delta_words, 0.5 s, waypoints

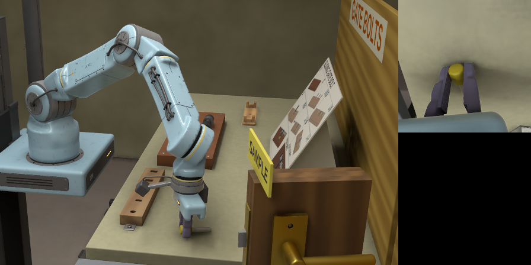R -19 595 1053, -6 100 -2, -27 0 96, 19. Camera 610, 1 34 94, 100 -2 0

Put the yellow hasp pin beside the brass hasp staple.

R left 1 up 21 away 7 close 18
